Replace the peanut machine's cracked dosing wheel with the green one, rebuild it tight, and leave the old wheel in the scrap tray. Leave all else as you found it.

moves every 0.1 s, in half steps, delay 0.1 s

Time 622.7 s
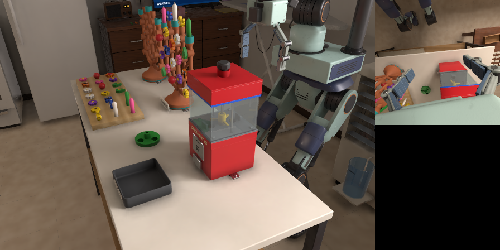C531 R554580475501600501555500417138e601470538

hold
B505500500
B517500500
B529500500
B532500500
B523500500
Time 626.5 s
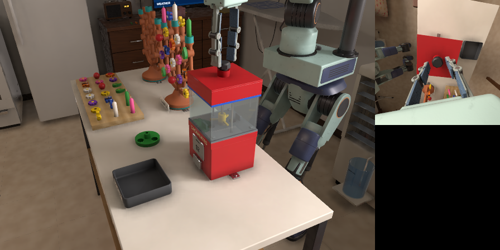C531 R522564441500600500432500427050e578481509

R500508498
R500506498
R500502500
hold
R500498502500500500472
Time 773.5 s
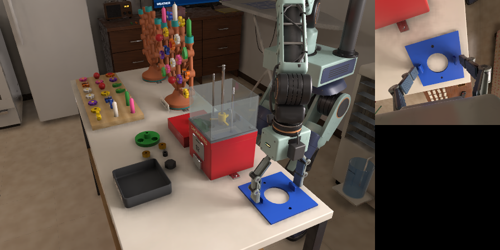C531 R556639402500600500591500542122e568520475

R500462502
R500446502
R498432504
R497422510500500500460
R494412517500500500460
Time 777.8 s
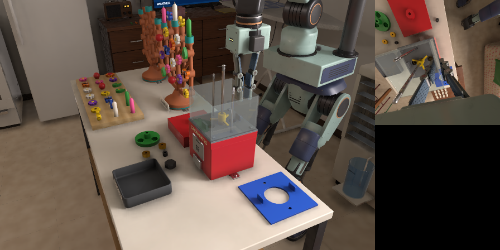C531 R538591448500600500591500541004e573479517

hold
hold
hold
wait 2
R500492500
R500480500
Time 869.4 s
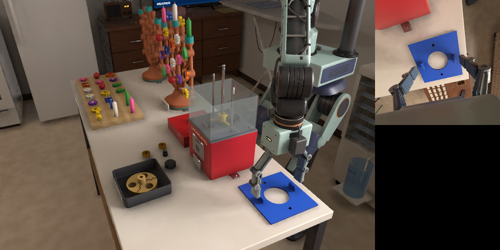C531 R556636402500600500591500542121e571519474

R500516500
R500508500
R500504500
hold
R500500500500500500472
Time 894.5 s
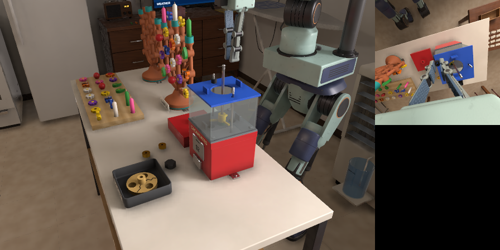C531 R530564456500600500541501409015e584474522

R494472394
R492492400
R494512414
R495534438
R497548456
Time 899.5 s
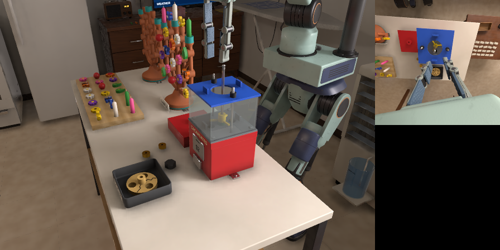C531 R513559438500600500577500436036e567487508

R419540548500430502500
R421550545500432502500
R428556541500436500500
R434566538500440502500
R440574535500446502500
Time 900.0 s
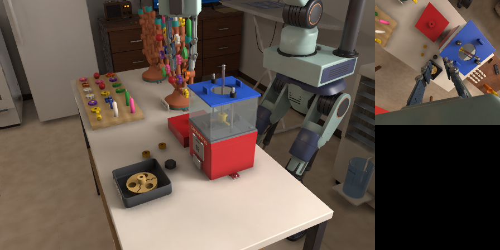C531 R492572450501600500600499494036e554492512

R449584530500454502500
R457590525500462502500
R464596520500468502500
R472598515500474502500
R479600510500482500500
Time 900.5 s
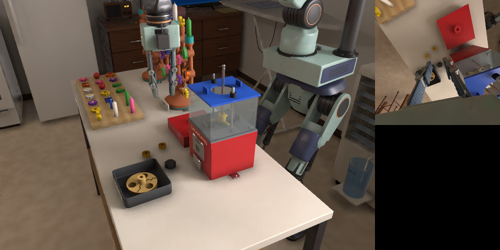C531 R480597458500600500595500532036e543502513

R485596508500490500500
R493592505500496502500
R498584500500498502500
R502578500
R500568500
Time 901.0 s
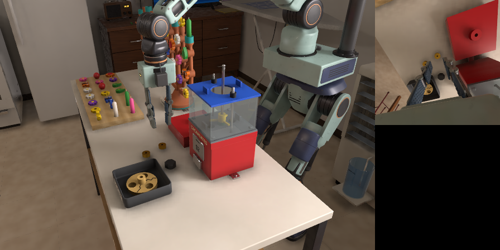C531 R478622459500600500592500539036e536513510

R498548500
R500534500
R500518500
R500506500
hold
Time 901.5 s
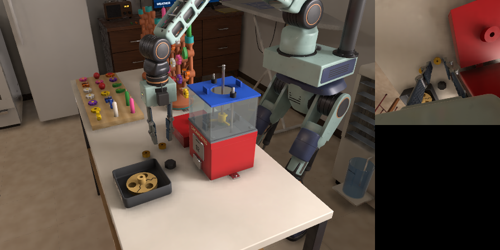C531 R478633459500600500592500539036e535517508

hold
hold
R500506500
R500514498
R500520498
R500522498
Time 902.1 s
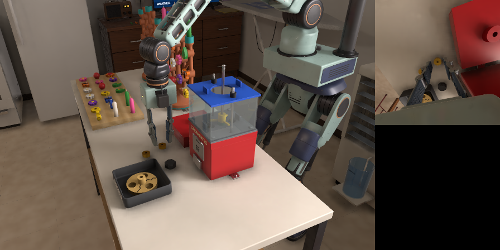C531 R478635459500600500592500539036e534518508

R500520500
R500514500
R500508500
hold
hold
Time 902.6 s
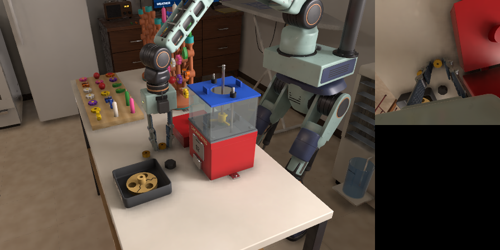C531 R477639459500600500592500539036e533520507

R500500500500500500476
hold
hold
hold
hold
hold
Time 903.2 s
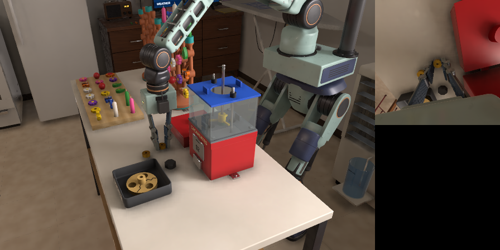C531 R477639459500600500592500539023e533520507

hold
hold
R500492500
R500480500
R500462502
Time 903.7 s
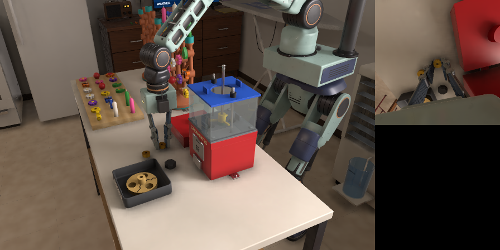C531 R477637459500600500592500539022e534519508

R500444502
R504430500500498500500
R510418499500496500500
R516410498500494500500
R520404498500490498500
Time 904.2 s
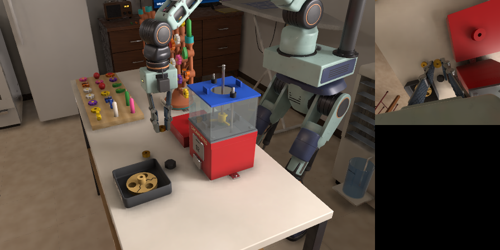C531 R479617459499600499591501542022e539507511

R526400497502486498500
R534396494502484500500
R541398493500480500500
R546400495500478500500
R550408494502476498500
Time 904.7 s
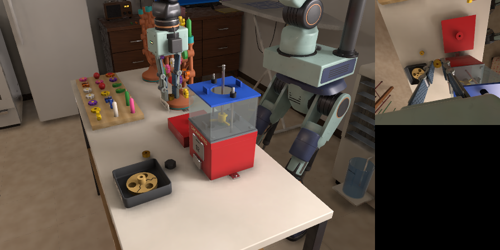C531 R489589458499600499583501556022e550493517

R557418491502472498500
R559434491500470500500
R561448491500468500500
R563464491502468498500
R563476491502468498500
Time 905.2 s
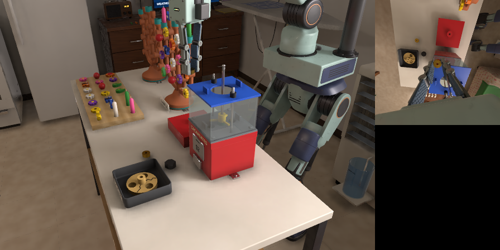C531 R505572455500600500563500577022e561483521

R555486492500472500500
R545494493500476500500
R536500494500482498500
R526504497500488498500
R512504499
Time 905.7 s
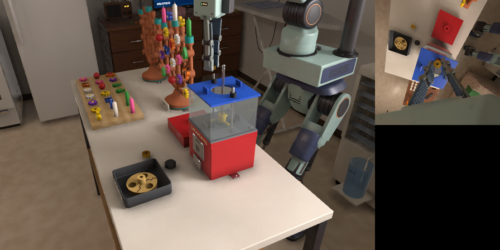C531 R517571453500600500546500589022e566480523

R502504500
R500502500500500500500
R500502500
hold
hold
hold
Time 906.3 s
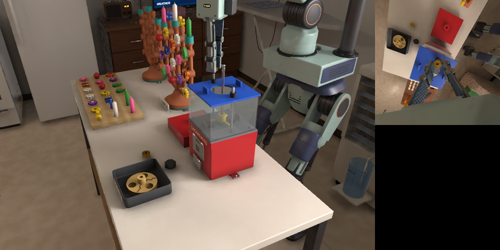C531 R517571453500600500546500589022e566480523

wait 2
R500502500
R500506498
R500510498
R500512498
R500512500
R500512500
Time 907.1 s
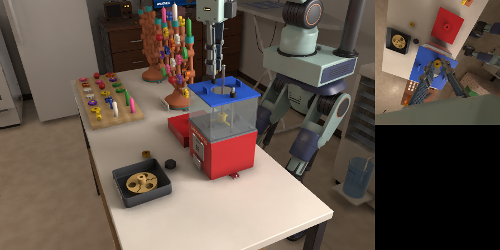C531 R517573453500600500546500589022e566480523

R500514500
R500510500
R498508500
hold
R500500500
hold
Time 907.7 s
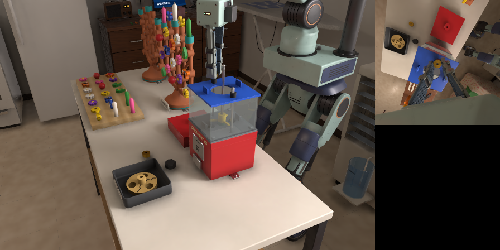C531 R518575453500600500546500589022e565480523

hold
hold
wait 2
R498500500500528500500
R498500500500560500500
R498500500500584500500
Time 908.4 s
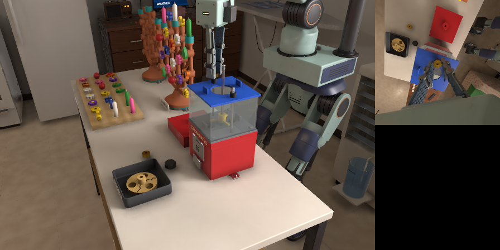C531 R518575453500600500564500577022e566480522

R498500500500600498500
R498500500500604498500
R498500500500608500500
R500500500500608500500
R500500500500606500500
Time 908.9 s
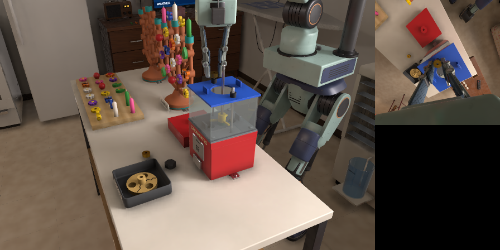C531 R517576453500600500599500488022e570480519

R500500500500606498500
R500500500498608498500
R500500500498606498500
R500500500498604498500
R500500500498606498500
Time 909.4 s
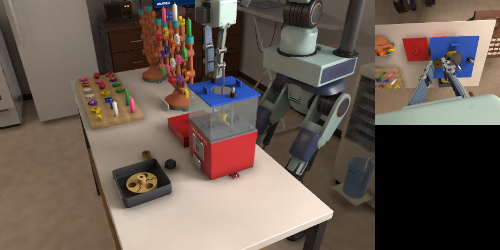C531 R517576453500600500544500410022e574479516

R500500498498608498500
R500500498498610498500
R500500498498610498500
R500500498498606498500
R500500498498608498500
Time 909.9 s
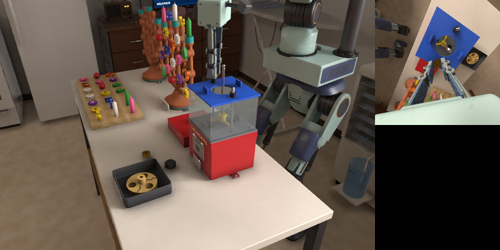C531 R517576453500600500445500416022e577480513

R500500498498606498500
R500502498498608498500
R500502498500606500500
R500502498500606500500
R500502496500594498500
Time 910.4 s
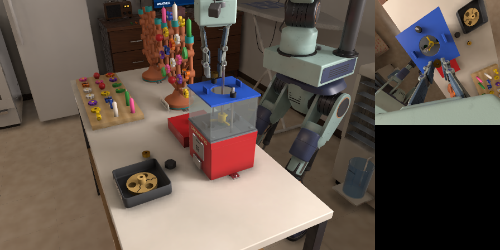C531 R517576453500600500400500501022e580480510

R500502496500580500512
R500502496500544500500
R500502498500502500500
R498500502500468500500
R500498502500440500500
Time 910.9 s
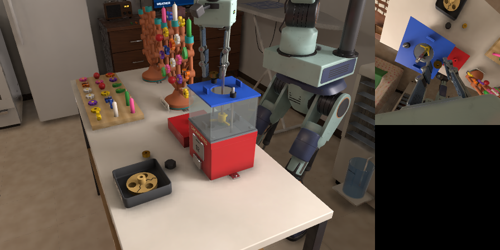C531 R517576453500600500404500526035e581480508

R500500500500418500500
R500500500500402500500
R500500500500394502500
R500500500500394502500
R500500500500394502500
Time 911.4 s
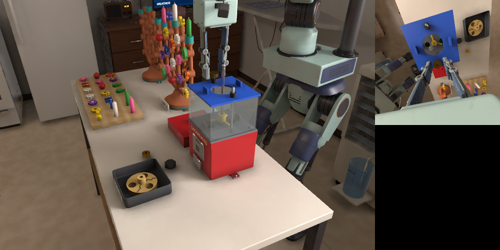C531 R517576453500600500419500441035e578480512

R500500500502394500500
R500500500502396500500
R500500500500396502500
R500500502500392502500
R500500500500394500500
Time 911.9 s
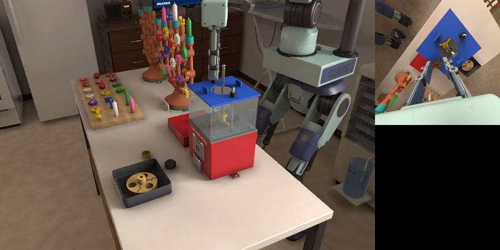C531 R517576453499600500507500400035e575479515

R500502500502394500500
R500500500500394500500
R500500500500396500500
R498500500500394502500
R500500500500394502500
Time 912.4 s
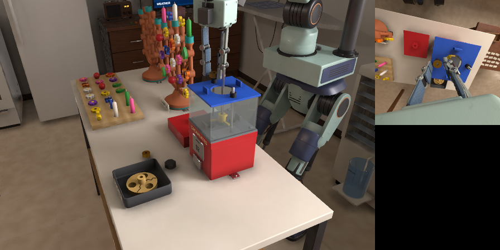C531 R517576453500600500588500452035e571480518

R500498500500392500500
R500500500502394500500
R500502500500396502500
R500500500500394502500
R500498502500394502500
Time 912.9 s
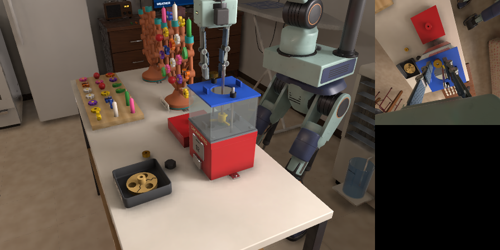C531 R517576453500600500587500550035e568480521

R500500500500396500500
R500500500502394500500
R500502500502392502500
R500502500500396502500
R500500500500406500500
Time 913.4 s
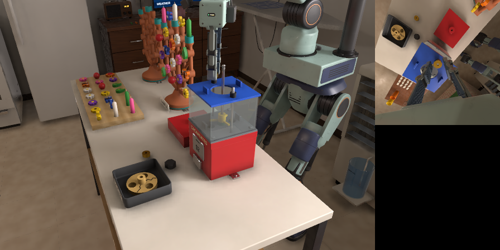C531 R517576453500600500505500600035e563481524

R500500500500422500477
R500500500500448500500
R500500500500472500500
R500500500500488500500
hold
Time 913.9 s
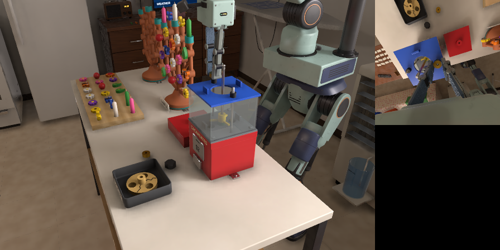C531 R517576453500600500462500593023e561482526

R500500500500500500500
hold
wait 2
R500500500500528500500
R500500500500560500500
R500500500500586500500
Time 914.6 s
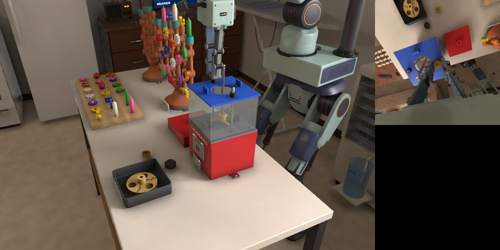C531 R517576453500600500477500597022e562481525

R500500500500602500500
R500500500498606498500
R500500498498610498500
R500500498498608500500
R500500498500610500500
